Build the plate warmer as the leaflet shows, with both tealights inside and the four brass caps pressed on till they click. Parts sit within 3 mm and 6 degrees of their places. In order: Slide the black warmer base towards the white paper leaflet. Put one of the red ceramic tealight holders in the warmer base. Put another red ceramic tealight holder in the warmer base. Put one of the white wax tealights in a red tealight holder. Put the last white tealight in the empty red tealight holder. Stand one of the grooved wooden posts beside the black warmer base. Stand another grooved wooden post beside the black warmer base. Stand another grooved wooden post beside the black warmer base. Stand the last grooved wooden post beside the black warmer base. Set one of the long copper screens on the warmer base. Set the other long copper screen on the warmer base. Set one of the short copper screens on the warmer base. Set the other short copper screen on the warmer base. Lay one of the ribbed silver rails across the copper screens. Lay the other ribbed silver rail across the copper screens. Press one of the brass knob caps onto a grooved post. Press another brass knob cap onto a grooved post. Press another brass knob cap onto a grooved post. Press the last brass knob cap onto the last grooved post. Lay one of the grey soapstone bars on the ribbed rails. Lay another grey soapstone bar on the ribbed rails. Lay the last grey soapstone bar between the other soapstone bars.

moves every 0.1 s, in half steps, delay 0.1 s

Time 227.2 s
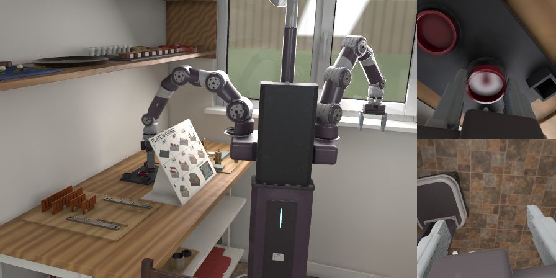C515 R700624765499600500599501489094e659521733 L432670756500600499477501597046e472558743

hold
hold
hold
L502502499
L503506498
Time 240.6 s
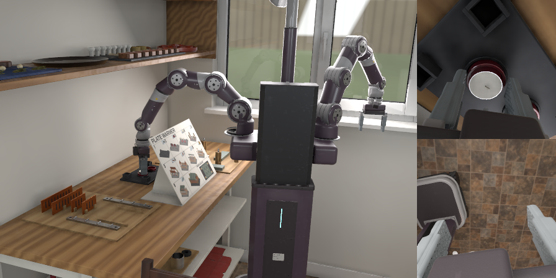C515 R700624765499600500599501489094e659521733 L425671738499600500472500596048e468560731

L504470505
L508466524500502500500
L515468546
L528474571500504500500
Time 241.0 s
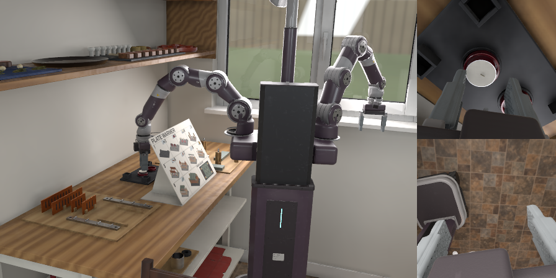C515 R700624765499600500599501489094e659521733 L426667740499600500472499596048e470556732

L536480588500506500500
L543486595502508499500
L549488596502506499503
L555490594502506499500
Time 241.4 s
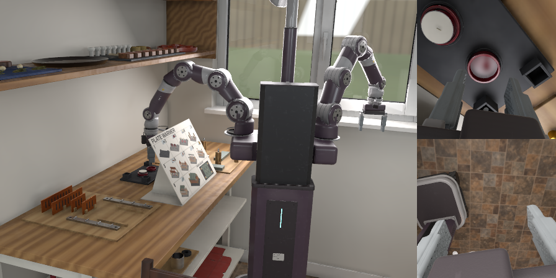C515 R700624765499600500599501489094e659521733 L433663757499600500476500597048e475552742

L560492590502506499500
L563492585502508499500
L569492583502508499500
L574492577502506499500
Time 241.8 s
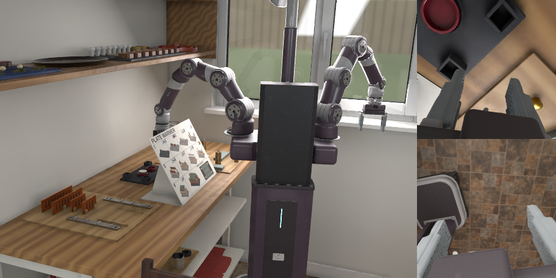C515 R700624765499600500599501489094e659521733 L446661778499600500481500598051e482550753

L581492572502506499503
L584492567502506499500
L587492563502506499500
L590492558500508497500
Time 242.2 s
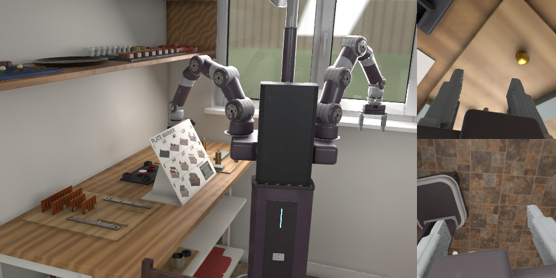C515 R701624765499600499599501489094e659521733 L463660793499600500485500599054e492547763

L595492551500508497500
L598492544502506499500
L600494540502506499500
L598498534500506497500
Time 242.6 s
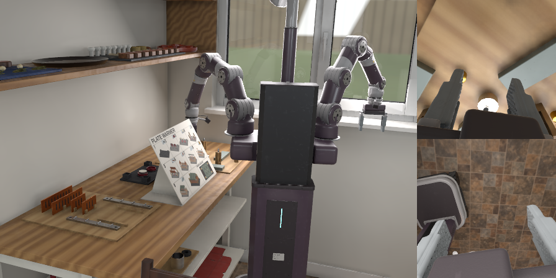C515 R701624765499600499599501489094e659521733 L480658803499600500489500599054e503545769

L587502527500506497500
L565510517
L542516509502502499500
L518512504
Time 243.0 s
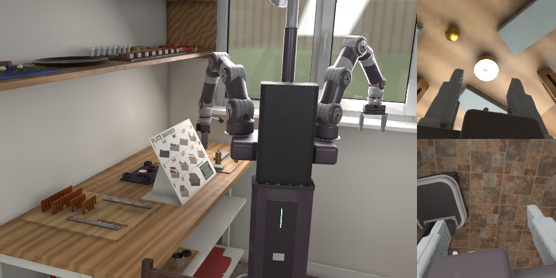C515 R701624765499600499599501489094e659521733 L499660809500600500493500600054e513544774

hold
hold
L500498497
L500502497
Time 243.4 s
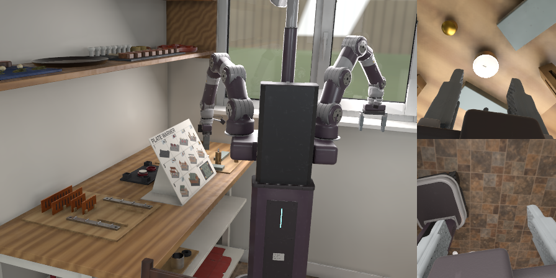C515 R701624765499600500599501489094e659521733 L500661810500600500493500600054e514545775

L499514498
L498530497500502500500
L498544497
L498548497
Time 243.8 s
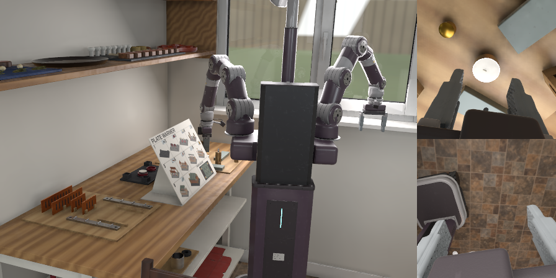C515 R701624765499600500599501489094e659521733 L500664810500600500494500600054e513548776

L498540497
L499528496
L500514497
hold
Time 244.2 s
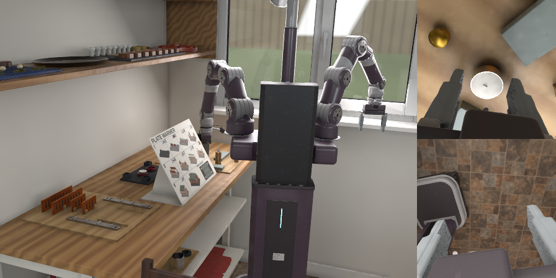C515 R701624765499600500599501489094e659521733 L500673809500600500494500600054e512554780

hold
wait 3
L497498500
hold
hold
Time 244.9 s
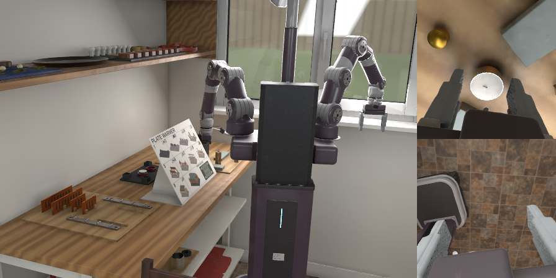C515 R701624765499600500599501489094e659521733 L500673809500600500494500600054e511555780

hold
L500498497500500500475
hold
hold
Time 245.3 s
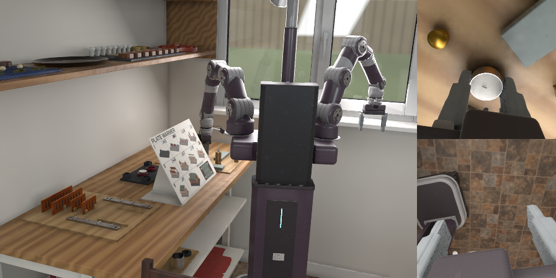C515 R701624765499600500599501489094e659521733 L500673809500600500494500600037e511554780

hold
L499498498500500500492
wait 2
L499484498
L495470496
L478458491500498500500
L457454482500496500500
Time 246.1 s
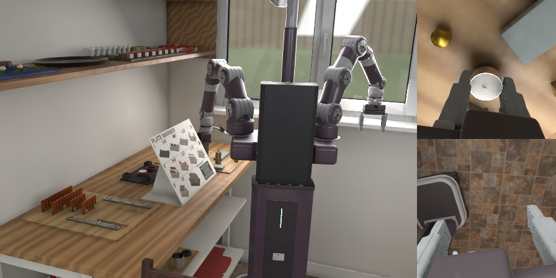C515 R701624765499600499599501489094e659521733 L500672809500600500494500600036e512552778

L431462471499494498500
L413474463499492498500
L403486453498492501500
L403492447500492503500
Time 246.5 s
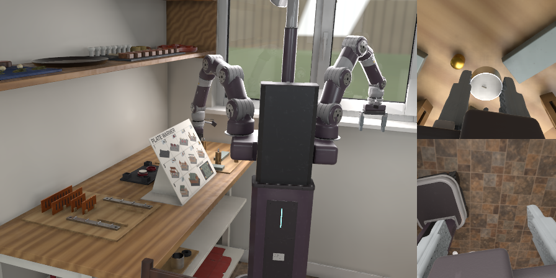C515 R701624765499600500599501489094e659521733 L487663804501600500490500600036e505547772

L407498442500492503500
L408500436498492501500
L410500432498492501500
L413500430500492503500
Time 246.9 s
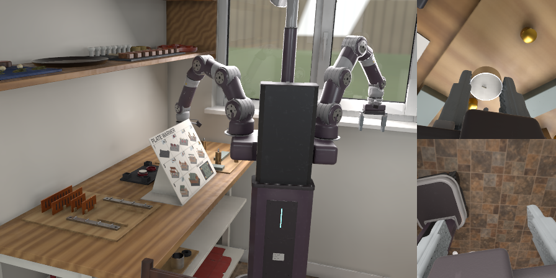C515 R701624765499600500599501489094e659521733 L467662793501600500485500599036e493548764

L418500426500492503500
L420500422498492501500
L424500417498492501500
L428502416498492501500
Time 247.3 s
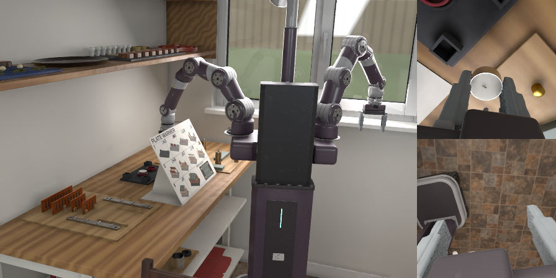C515 R701624765499600500599501489094e659521733 L450662778501600501479500598036e484549754

L434504417498492501500
L443510423498492501500
L460516440
L477518462
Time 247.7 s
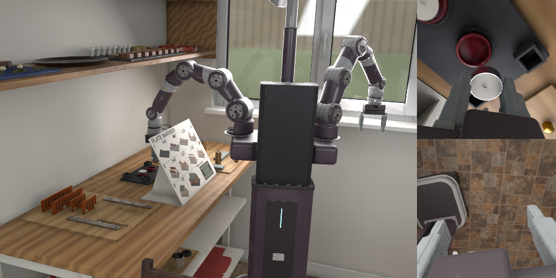C515 R700624765499600500599501489094e659521733 L436663761501600501473500596036e476552744

L490512483500498503500
hold
hold
L502498499
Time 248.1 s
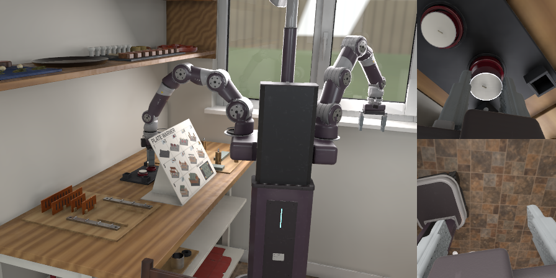C515 R700624765499600500599501489094e659521733 L432666756500600500472500596036e473555742

hold
hold
L502502499
L503506500
L503510500
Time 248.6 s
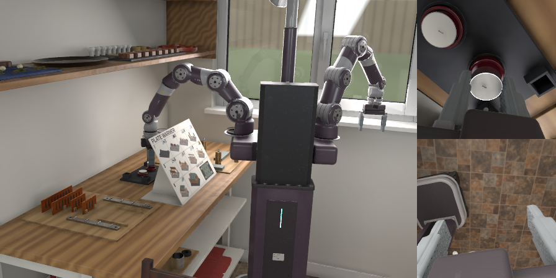C515 R700624765499600500599501489094e659521733 L433666756500600500472500596036e473555742

L502510499499500498500
L502510499
L502510499
L502510499
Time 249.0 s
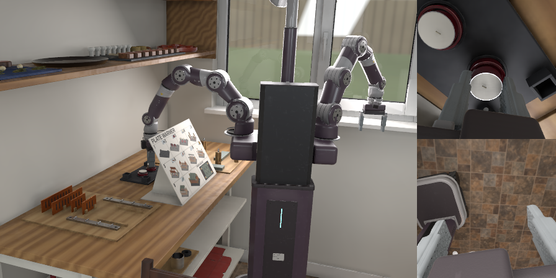C515 R700624765499600500599501489094e659521733 L433669756501600500472501596036e472557742

L502510499
L502510499
L502506499
L500502500
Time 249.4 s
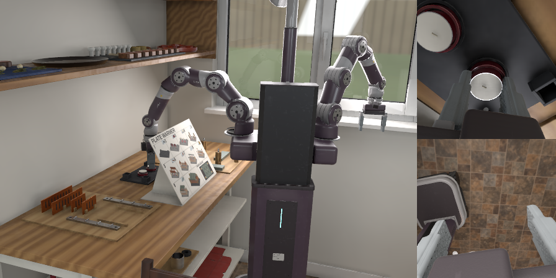C515 R700624765499600500599501489094e659521733 L433671756501600500472501596036e472559742

hold
hold
L500502500500500500512
hold
